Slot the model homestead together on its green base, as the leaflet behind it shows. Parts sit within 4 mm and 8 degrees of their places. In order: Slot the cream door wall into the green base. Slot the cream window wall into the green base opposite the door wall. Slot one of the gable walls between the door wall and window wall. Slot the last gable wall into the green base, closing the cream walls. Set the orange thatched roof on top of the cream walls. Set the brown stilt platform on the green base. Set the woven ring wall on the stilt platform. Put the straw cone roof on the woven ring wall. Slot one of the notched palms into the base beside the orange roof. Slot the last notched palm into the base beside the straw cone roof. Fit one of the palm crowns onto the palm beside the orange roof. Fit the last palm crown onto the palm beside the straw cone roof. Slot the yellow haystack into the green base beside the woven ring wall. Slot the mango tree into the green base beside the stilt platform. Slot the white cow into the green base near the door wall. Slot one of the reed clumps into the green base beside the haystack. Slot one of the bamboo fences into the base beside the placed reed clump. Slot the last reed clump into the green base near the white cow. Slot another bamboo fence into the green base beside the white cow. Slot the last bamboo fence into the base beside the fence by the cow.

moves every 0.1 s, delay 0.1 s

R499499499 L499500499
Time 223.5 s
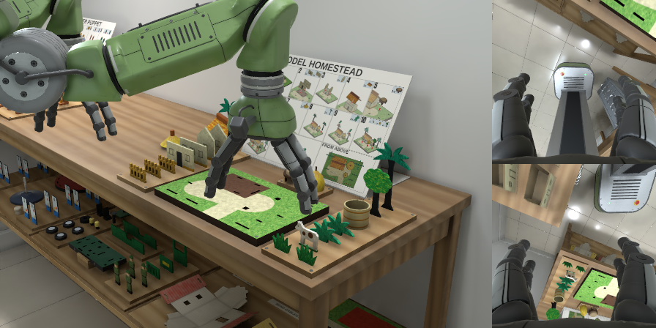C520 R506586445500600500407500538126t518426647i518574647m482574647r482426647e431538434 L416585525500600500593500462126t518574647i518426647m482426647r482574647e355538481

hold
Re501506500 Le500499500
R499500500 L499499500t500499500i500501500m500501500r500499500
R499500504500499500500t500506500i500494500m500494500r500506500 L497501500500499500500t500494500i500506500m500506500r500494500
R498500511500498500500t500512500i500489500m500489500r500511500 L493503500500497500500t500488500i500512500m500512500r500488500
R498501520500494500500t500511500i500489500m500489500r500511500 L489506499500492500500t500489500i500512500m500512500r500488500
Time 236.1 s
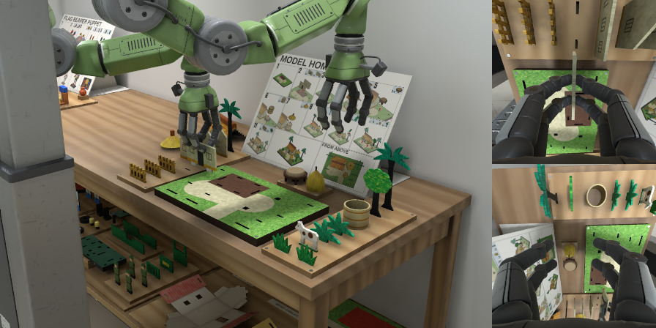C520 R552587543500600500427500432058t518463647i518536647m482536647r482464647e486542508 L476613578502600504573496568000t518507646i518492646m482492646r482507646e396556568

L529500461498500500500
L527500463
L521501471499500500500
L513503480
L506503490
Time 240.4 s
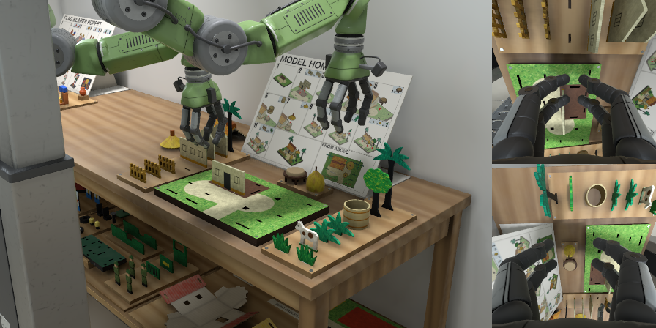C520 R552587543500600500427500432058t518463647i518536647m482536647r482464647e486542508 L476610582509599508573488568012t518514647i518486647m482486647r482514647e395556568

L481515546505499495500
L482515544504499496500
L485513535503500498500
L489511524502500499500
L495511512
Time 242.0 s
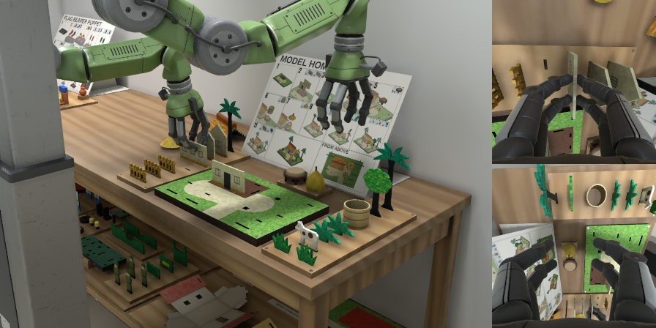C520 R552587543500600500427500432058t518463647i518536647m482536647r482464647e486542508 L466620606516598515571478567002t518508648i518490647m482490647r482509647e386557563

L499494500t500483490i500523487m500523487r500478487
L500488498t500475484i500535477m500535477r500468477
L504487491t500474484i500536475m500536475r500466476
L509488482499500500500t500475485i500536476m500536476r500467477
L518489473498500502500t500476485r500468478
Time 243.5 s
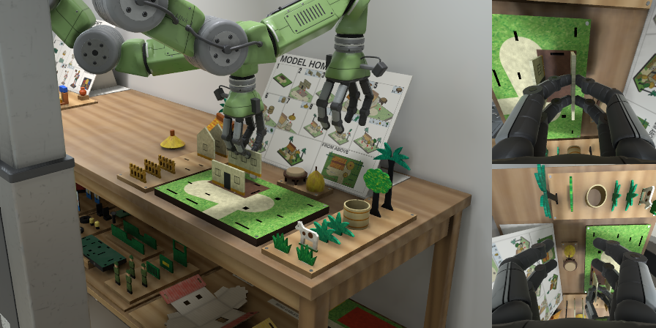C520 R552587543500600500427500432058t518463647i518536647m482536647r482464647e486542508 L501613570504600505573494569000t518506646i518491646m482492646r482506645e420554568

L501503498499500499500
hold
hold
hold
L499500500
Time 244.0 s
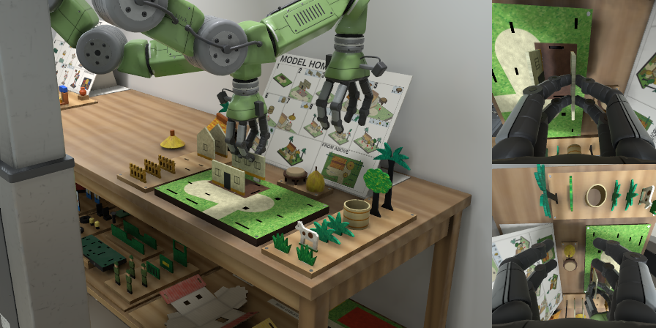C520 R552587543500600500427500432058t518463647i518536647m482536647r482464647e486542508 L502614569504600504573494569000t518506646i518491646m482492646r482506645e422554567

hold
L499502501500501500500
L499504501501502500500
L499504501
L499503500
L499503500
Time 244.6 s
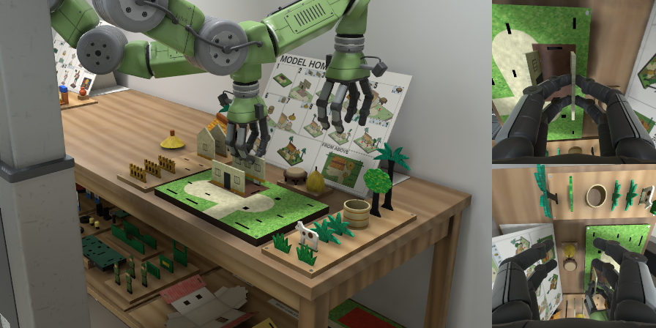C520 R552587543500600500427500432058t518463647i518536647m482536647r482464647e486542508 L503616569504600505574493567000t518506646i518491646m482492646r482506645e422554567

L499503500
L499504500
L499504500
L499504500t500477486i500537475r500468479
L498504500500500500500
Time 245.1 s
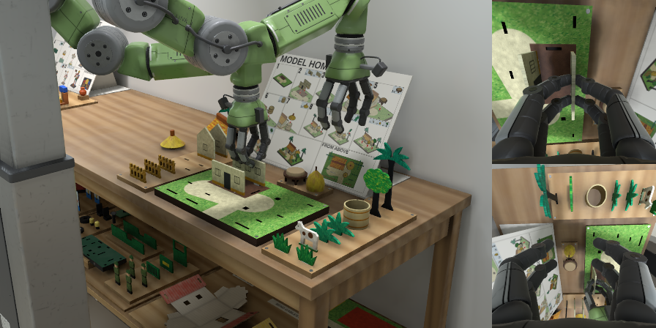C520 R552587543500600500427500432058t518463647i518536647m482536647r482464647e486542508 L503618569504600505574493567000t518506646i518491646m482492646r482506645e423554567

hold
hold
R503499496 Lt500482490i500529483m500528483r500475485
R508499491 Lt500494497i500511496m500510496r500491496
R514499485 Lt500501500i500499500m500499500r500501500
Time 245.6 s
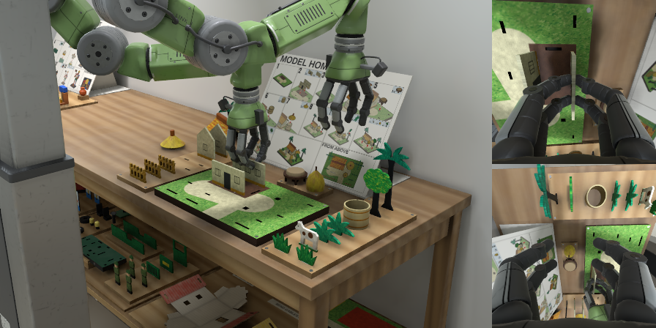C520 R553587542500600500427500432058t518463647i518536647m482536647r482464647e486542508 L503619569504600505574493567000t518506646i518491646m482492646r482506645e423554567

R518499482 Lt500501500
R516499483 Lt500501500i500498500m500498500r500501500
R510499488 Lt500502500i500498500m500498500r500501500
R504498494 Lt500505500i500496500m500496500r500504500
L498499500t500505500m500496500r500505500
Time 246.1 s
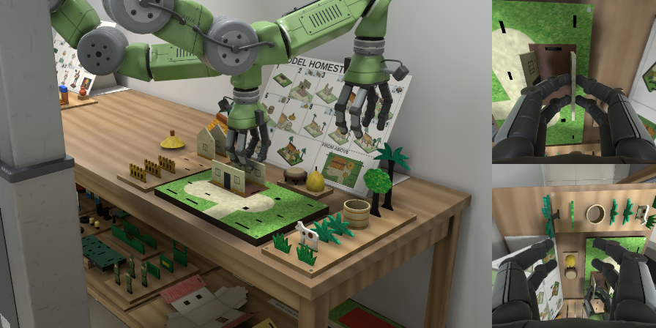C520 R561587534500600500427500432058t518463647i518536647m482536647r482464647e491541507 L503620569504600505574493567004t518509646i518488647m482489646r482509646e422554567

L498492500t500504500i500498500m500498500
L497485502
L490484510
L482486521
L473486532
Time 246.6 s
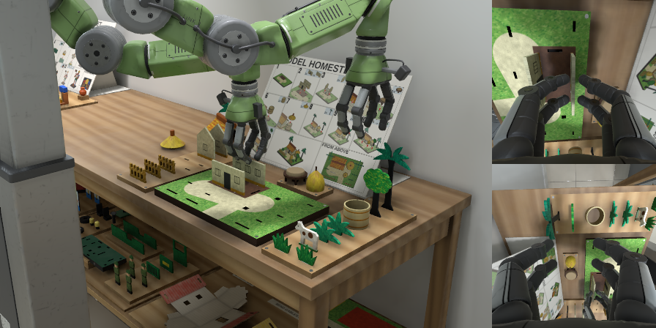C520 R561587534500600500427500432058t518463647i518536647m482536647r482464647e491541507 L501615571504600505574493567013t518514646i518486647m482486646r482514646e421554568

L469482539
L470480544500499500500
L473480546
L476486547
L477494547
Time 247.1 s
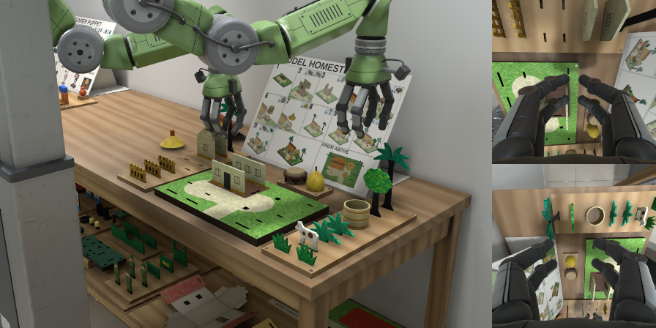C520 R561587534500600500427500432058t518463647i518536647m482536647r482464647e491541507 L486606592505600505573493568013t518514646i518486647m482486646r482514646e409554571

L477507543500500500500
L476518537
L482522524
L490520512
L495518504
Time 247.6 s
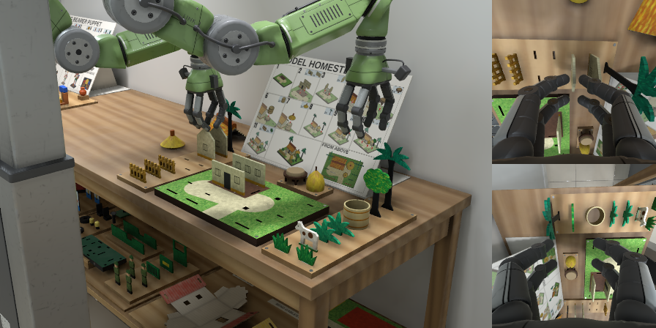C520 R561587534500600500427500432058t518463647i518536647m482536647r482464647e491541507 L475610612505600504573494568013t518514646i518486647m482486646r482514646e404555573

L498515500
L499508499
hold
hold
L500499500t500498500i500503500m500502500r500498500
L500499500500499500500t500496500i500505500m500504500r500496500
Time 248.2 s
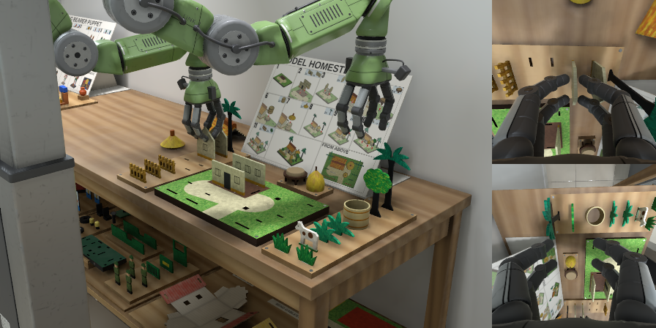C520 R561587534500600500427500432058t518463647i518536647m482536647r482464647e491541507 L474617613505600504573493568013t518514646i518486647m482486646r482514646e404556572

Li500505500
L499500500t500496500i500505500m500504500r500496500
Lt500496500i500505500m500504500r500496500
L499498500t500498500i500502500m500504500r500496500
L499493500t500499500i500502499m500501500r500499500
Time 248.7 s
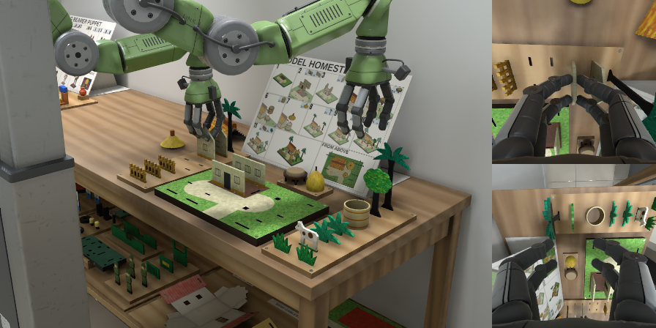C520 R561587534500600500427500432058t518463647i518536647m482536647r482464647e491541507 L474617613505600504573493569003t518509647i518491647m482490647r482510646e404556572

L500487498t500490495i500517492m500515493r500486493
L503485491500498500500t500480489i500530482m500528483r500473483
L507485482500494500500t500474484i500536475m500535476r500465476
L511483475500488500500t500475485r500466478
L513482470499484500500m500533478r500467478
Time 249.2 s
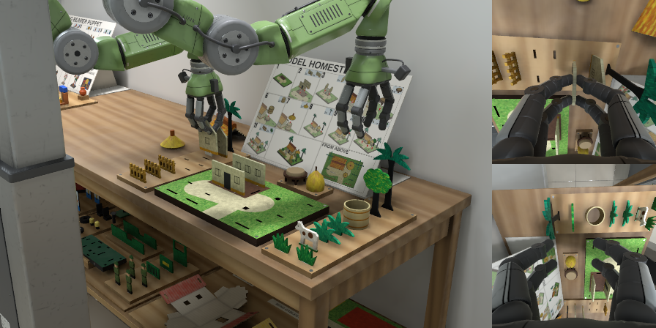C520 R561587534500600500427500432058t518463647i518536647m482536647r482464647e491541507 L476611610505600505570493571000t518508646i518493646m482493646r482507645e404555572

L513482471498482500500
L512483474498482500500
L511485477499482500500
L510486479499481500500
L510487481498481500500
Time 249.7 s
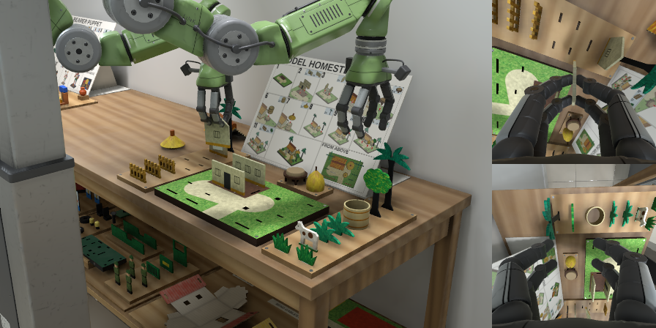C520 R561587534500600500427500432058t518463647i518536647m482536647r482464647e491541507 L483602595503600505543494590000t518507646i518493646m482493645r482507645e408554571

L510489482498482500500
L510491482499482500500
L510492483499481500500
L510494482499481500500
L509495482499482500500
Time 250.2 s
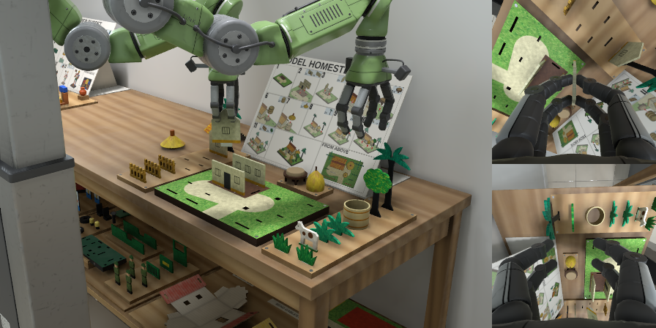C520 R561587534500600500427500432058t518463647i518536647m482536647r482464647e491541507 L489596585502600504509496599000t518507646i518493646m482493645r482507645e414552571

L509496482499482500500
L509497481499481500500
L510497480499481500500
L510497479499482500500
L511497477499482500500
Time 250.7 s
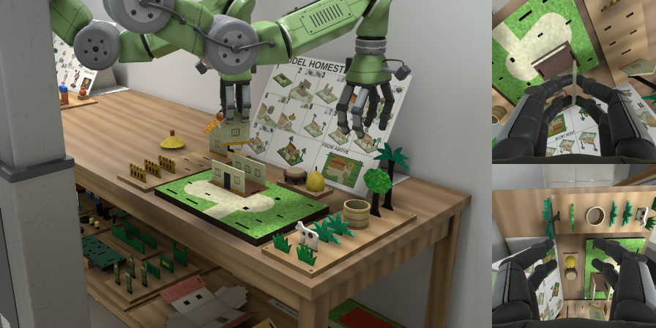C520 R561587534500600500427500432058t518463647i518536647m482536647r482464647e491541507 L495595575500600503474497597000t518507646i518493646m482493645r482507645e420552569

L512498475500481500500
L513500472500481500500
L514502471499482500500
L513506473499485500500
L510510478500488500500
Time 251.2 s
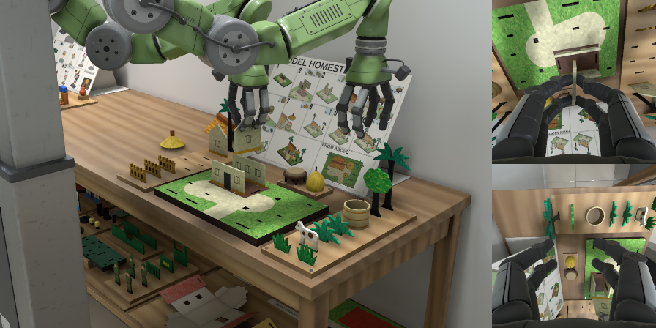C520 R561587534500600500427500432058t518463647i518536647m482536647r482464647e491541507 L503595561498600502443497582000t518507646i518493646m482493645r482507645e429551565

L507513484500491499500
L504514489500494499500
L501516495
L499518498
L497522500
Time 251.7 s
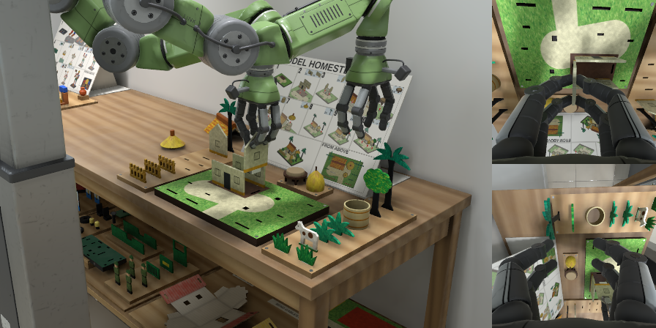C520 R561587534500600500427500432058t518463647i518536647m482536647r482464647e491541507 L507601553498600502432497573000t518507645i518493646m482493645r482507645e433552562

L499520500499500499500
L499514500
L499507500
hold
hold
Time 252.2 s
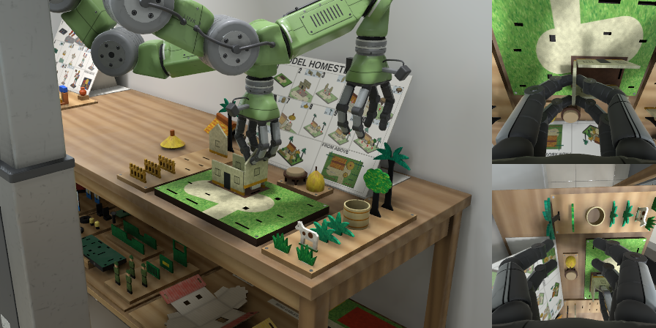C520 R561587534500600500427500432058t518463647i518536647m482536647r482464647e491541507 L507611552498600502432497573000t518507645i518493646m482493645r482507645e432554563

hold
hold
hold
L499499501
hold
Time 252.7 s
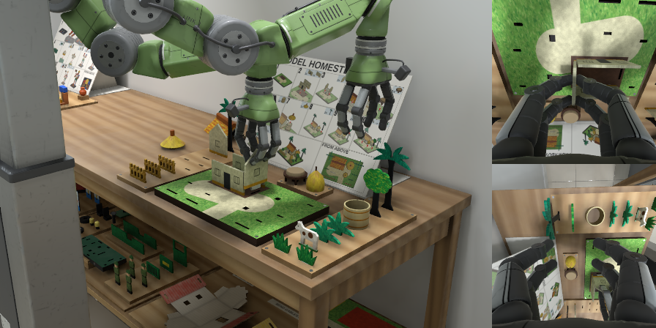C520 R561587534500600500427500432058t518463647i518536647m482536647r482464647e491541507 L507611553498600501432498573000t518507645i518493646m482493645r482507645e432554563

hold
hold
hold
hold
hold
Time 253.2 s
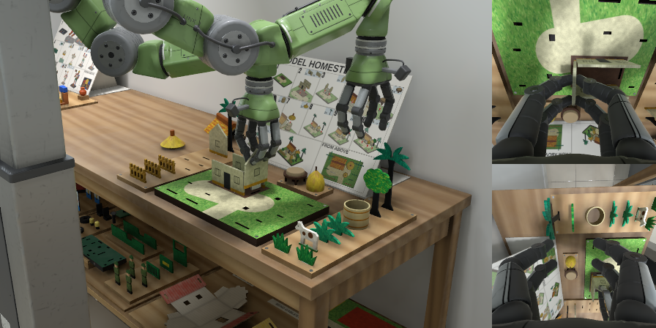C520 R561587534500600500427500432058t518463647i518536647m482536647r482464647e491541507 L507611553498600501432498573000t518507645i518493646m482493645r482507645e432554563

hold
L497502501499499498500
L496504502498499497500
L496504502
L498503501
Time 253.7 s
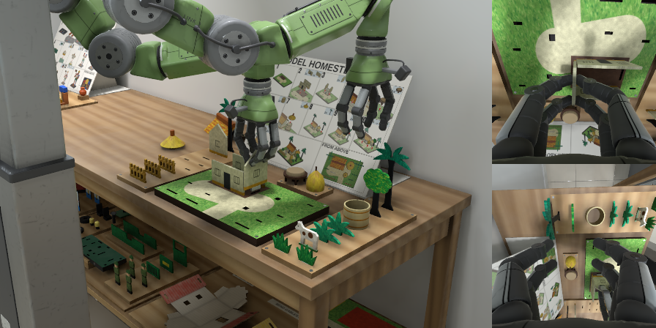C520 R561587534500600500427500432058t518463647i518536647m482536647r482464647e491541507 L506612553500600500431500572000t518507645i518493646m482493645r482507645e430555563

L499503500
L499503500
L499504500
L498504500
L498505500
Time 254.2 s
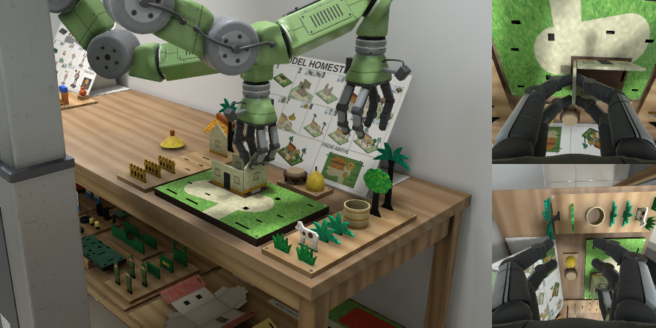C520 R561587534500600500427500432058t518463647i518536647m482536647r482464647e491541507 L506614553501600500431501572000t519507645i518493646m482493645r482507645e429555563

L498504500m500534477r500468479
L499502500
hold
hold
Lt500482490i500527484m500526484r500475486
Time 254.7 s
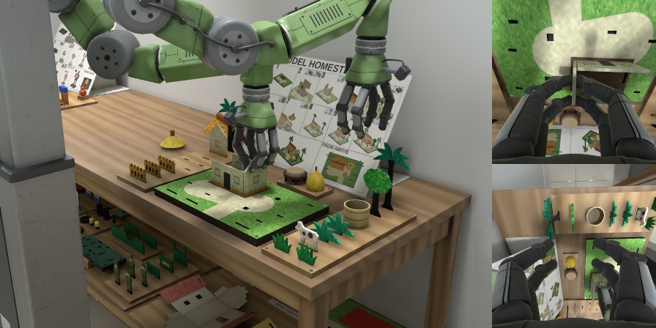C520 R561587534500600500427500432058t518463647i518536647m482536647r482464647e491541507 L506615553501600500431501572000t518507645i518493646m482493645r482507645e429556563

Lt500494497i500510496m500510496r500491496
Lt500501500i500499500m500499500r500501500
Lt500501500m500499500r500501500
Lt500501500i500499500m500499500r500501500
Lt500502500i500499500m500498500r500502500
Lt500503500i500498500m500498500r500502500
Li500498499m500498499
Lt500501500i500497500m500498500r500502500
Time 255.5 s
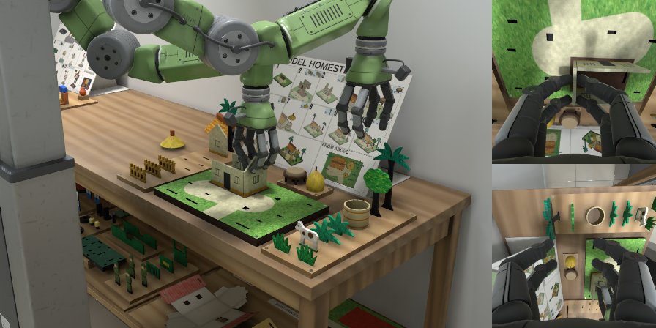C520 R561587534500600500427500432058t518463647i518536647m482536647r482464647e491541507 L506615553501600500431501572005t518511646i518490646m482489646r482511646e429556563

Lt500501500i500497500m500498500r500502500
L498498500m500498501r500502501
L498491500t500502501m500498501r500502501
L499483501
L497479504500501499500i500499500
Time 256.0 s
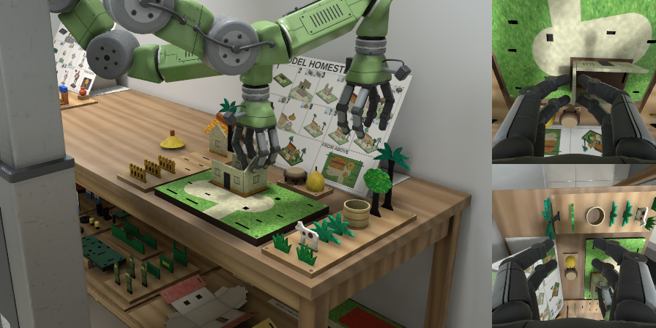C520 R561587534500600500427500432058t518463647i518536647m482536647r482464647e491541507 L506614553501600500431501572011t518513646i518487646m482487646r482513646e429556563

L495479510500504499500
L490482519501509499500
L487485527503514499500
L486489530504517498500
L487492529504518498500
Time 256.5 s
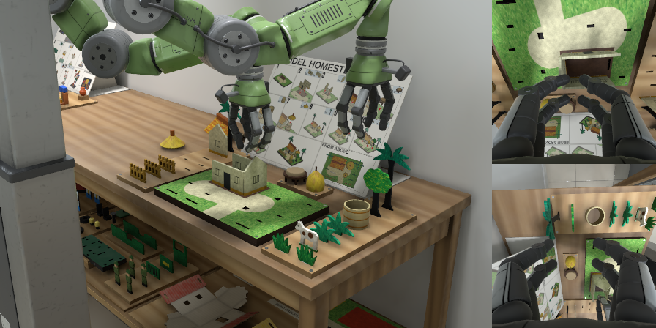C520 R561587534500600500427500432058t518463647i518536647m482536647r482464647e491541507 L503604561503600501440501580013t518514647i518486646m482486647r482514647e425556566

L488494527504518498500
L489495524504518498500
L490496523504518499500
L491497522505518499500
L492498521505518498500
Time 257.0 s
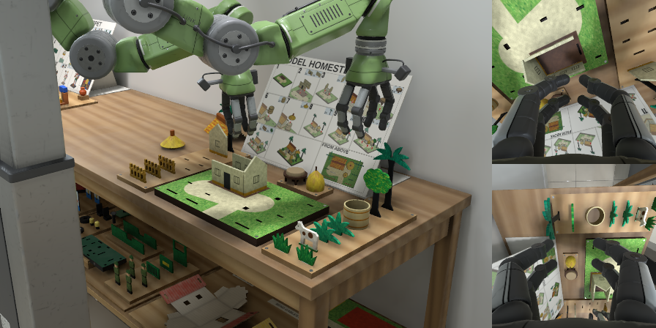C520 R561587534500600500427500432058t518463647i518536647m482536647r482464647e491541507 L497601575508600506470497595013t518514647i518486646m482486647r482514647e417557569

L492499520505517499500
L493499519505517499500
L493499519505518499500
L493499519505518499500
L493500519506517499500
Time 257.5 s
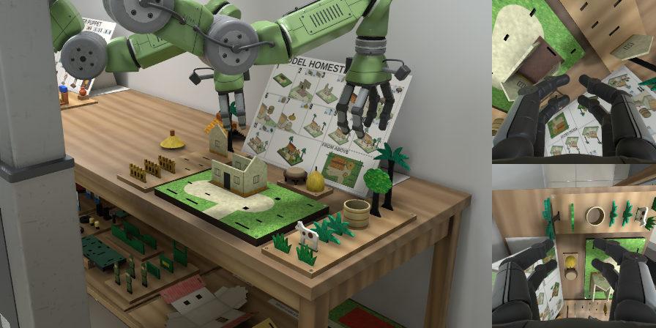C520 R561587534500600500427500432058t518463647i518536647m482536647r482464647e491541507 L494600585513599511500489599013t518514647i518486646m482486647r482514647e411557570

L492501520506517500500
L492501520506518500500
L492502521506518500500
L492503523506517500500
L491505524506517500500
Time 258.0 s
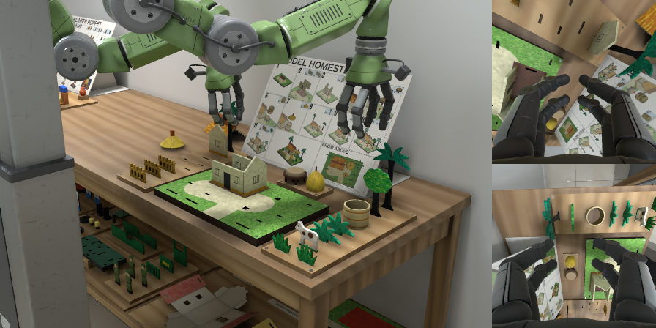C520 R561587534500600500427500432058t518463647i518536647m482536647r482464647e491541507 L491601597518597516535478591013t518514647i518486646m482486647r482514647e406558570

L490507526507517500500
L488510529507517501500
L486513530507516501500
L487514528506513500500
L489514523504510500500
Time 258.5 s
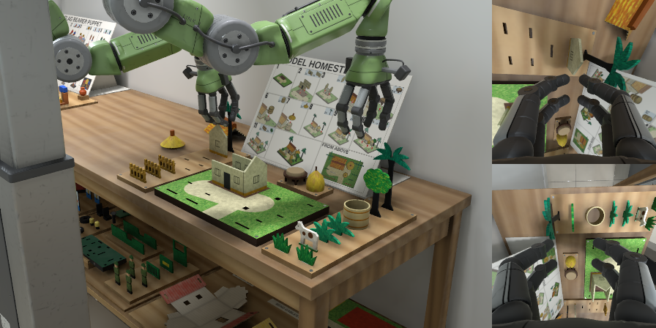C520 R561587534500600500427500432058t518463647i518536647m482536647r482464647e491541507 L485606612522595521562470572013t518514647i518486646m482486647r482514647e401559570

L491515516
L494516510501502500500
L497515504501500500500
L498513501
L499508499
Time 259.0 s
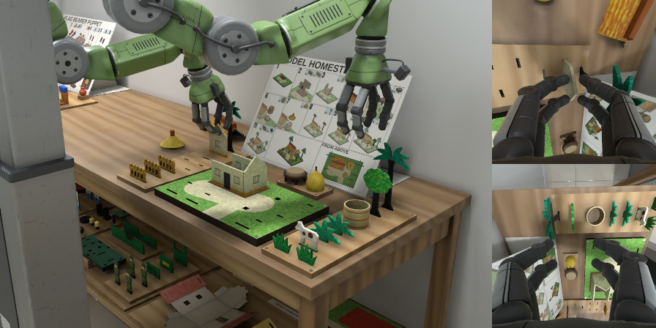C520 R561587534500600500427500432058t518463647i518536647m482536647r482464647e491541507 L482614620524595522569467565013t518514647i518486646m482486647r482514647e399560570

hold
hold
hold
L499499500t500495500i500504500m500505500r500495500
L499499501500501500500
Lt500494500i500504500m500505500r500495500
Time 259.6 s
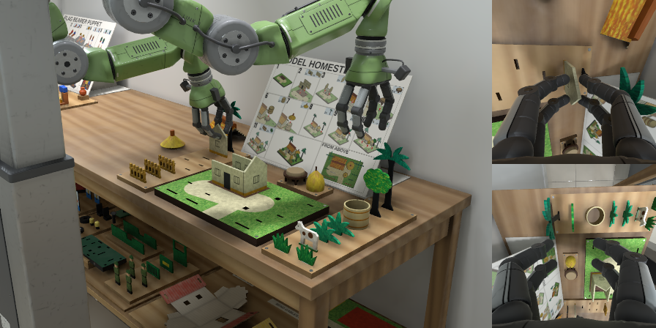C520 R561587534500600500427500432058t518463647i518536647m482536647r482464647e491541507 L482616620524594522568467565011t518513647i518486646m482487647r482513647e399560569

Lt500494500i500504500m500505500r500495500
Lt500497500i500504501m500501500r500499500
L499499499t500494497i500508497m500509496r500491496
L499493499t500485491i500522488m500524487r500477487
L499488499t500476485i500533478m500535477r500466478
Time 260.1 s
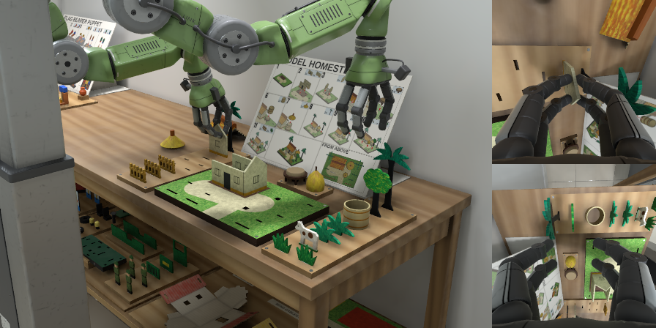C520 R561587534500600500427500432058t518463647i518536647m482536647r482464647e491541507 L482616620524594522569467564002t519508647i518490647m482490647r482509647e399560569

L500489494499498500500t500475484i500534476m500536475r500465476
L500493488498494500500i500534477m500535476r500466477
L500495482497490500500t500477486r500467478
L501495479495486499500
L501496479494483499500
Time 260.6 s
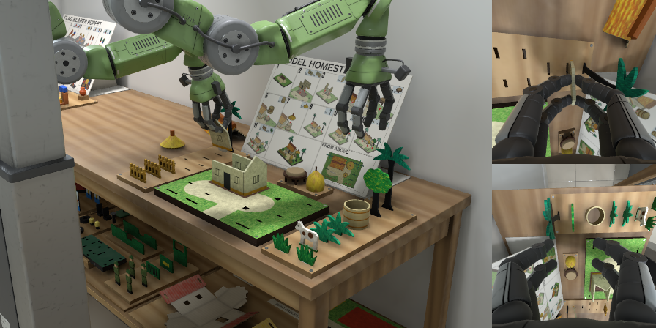C520 R561587534500600500427500432058t518463647i518536647m482536647r482464647e491541507 L482612616522595522564469571000t519506645i518491646m482492646r482506645e399560569

L501496480494482500500
L502496482494482500500
L502496484494482500500
L501497486495482500500
L501497486495482500500
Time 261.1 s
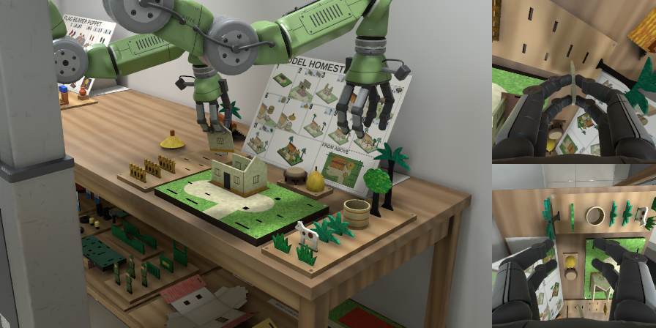C520 R561587534500600500427500432058t518463647i518536647m482536647r482464647e491541507 L483610605517597518536477590000t519506645i518491646m482492646r482506645e400560569

L501498487495482500500
L501498487495481501500
L501499487495481501500
L501498487496482501500
L501499487496482501500
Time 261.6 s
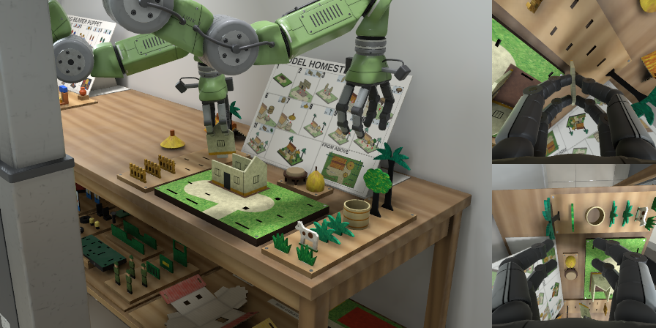C520 R561587534500600500427500432058t518463647i518536647m482536647r482464647e491541507 L484609598510598514503486599000t519506645i518491646m482492646r482506645e404559570

L501499487496482501500
L500499487496482501500i500535476r500468479
L500499486497481501500
L501499485497481502500
L501500484497482502500
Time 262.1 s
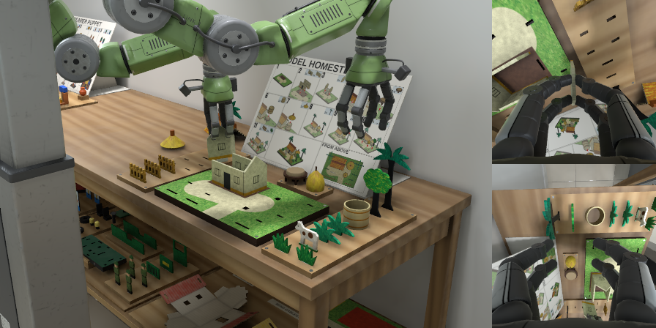C520 R561587534500600500427500432058t518463647i518536647m482536647r482464647e491541507 L485609591504599510469492595000t519506645i518491646m482492646r482507645e407559570

L500500482497482502500
L500500480498482502500
L501499479498483502500
L501500479498485502500
L500500481499490501500
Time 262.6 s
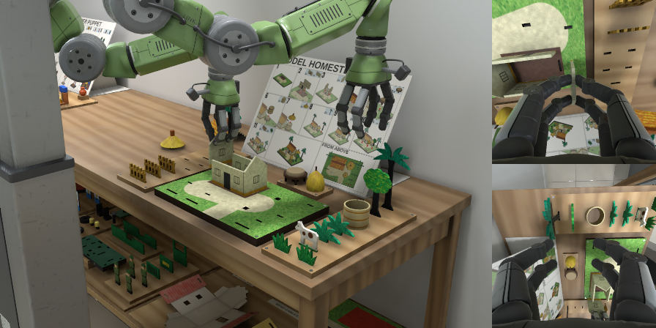C520 R561587534500600500427500432058t518463647i518536647m482536647r482464647e491541507 L486609581497600506440493579000t519506645i518491646m482492646r482507645e411559569

L500502485499495500500
L499503492499498500500
L499503497
L499502500
hold
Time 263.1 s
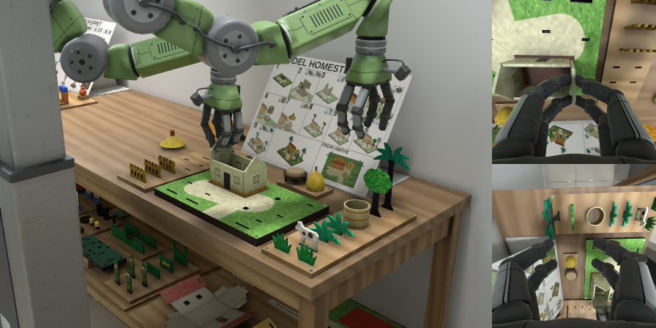C520 R561587534500600500427500432058t518463647i518536647m482536647r482464647e491541507 L486610574495600504432494573000t519506645i518491646m482492646r482507645e412559568

hold
hold
L499502499501501499500
L499504498502501499500t500478487i500535475m500536475r500468480
L499504499
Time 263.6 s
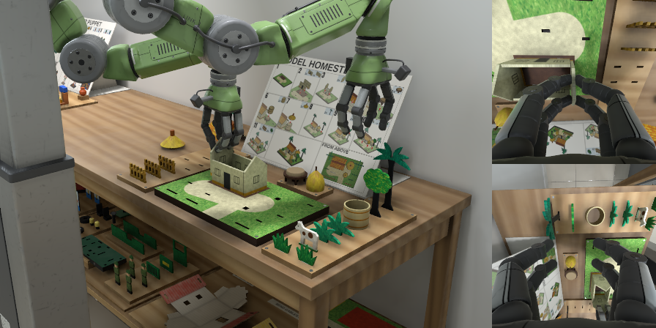C520 R561587534500600500427500432058t518463647i518536647m482536647r482464647e491541507 L486611574496600505432494573000t519506645i518491646m482492646r482507645e412559568

L499503500
L499503500
L499503500
L499503500
L498504500
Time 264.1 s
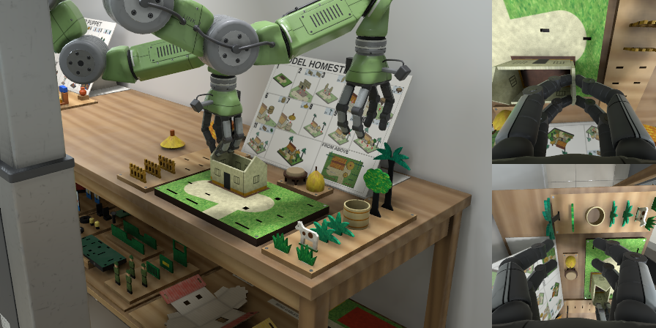C520 R561587534500600500427500432058t518463647i518536647m482536647r482464647e491541507 L486613574496600506432493573000t519506645i518492646m482492646r482507645e412559568

L498504500
L499504500
L499503500
hold
hold
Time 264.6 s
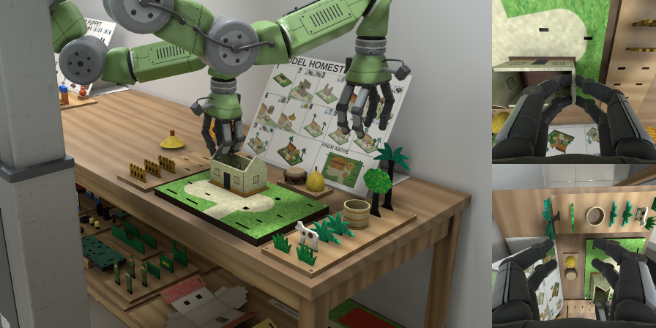C520 R561587534500600500427500432058t518463647i518536647m482536647r482464647e491541507 L486615574496600506432493573000t519506645i518492646m482492646r482507645e412560568

Lt500488495i500520490m500520490r500483492
Lt501500500i500501500m500501500r500499500
Lt500501500i500499500m500499500r500501500
Lt500501500i500499500m500499500r500501500
Lt500501499i500499499m500499499r500501499
Lt500502499i500498499m500498499r500502499
Lt500510500i500491500m500491500r500509500
Lt500511501i500490501m500490501r500511501
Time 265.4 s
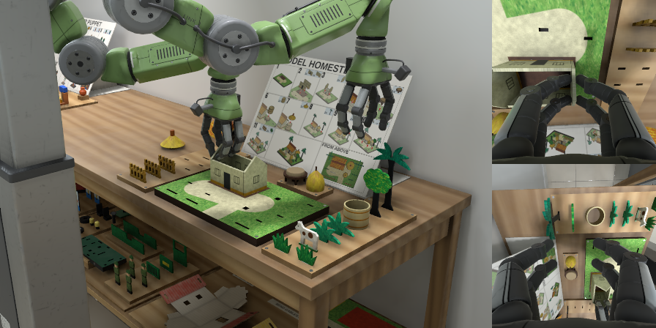C520 R561587534500600500427500432058t518463647i518536647m482536647r482464647e491541507 L486615574496600506432493573005t519509645i518489646m482489646r482510645e412560568

Li500493501r500508501
Lm500497500
L499494500
L499485500
L498477504500502500500
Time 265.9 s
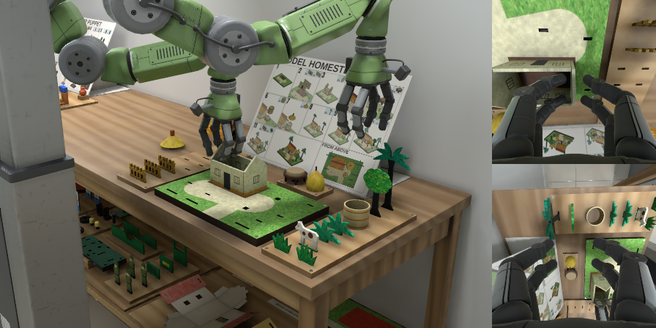C520 R561587534500600500427500432058t518463647i518536647m482536647r482464647e491541507 L486615574496600506432493573024t519520646i518480646m482480647r482519646e412560568

L497472511500505500500
L494474523499509501500
L491478536499514501500r500501500
L489484543499517501500
L489489542499519501500
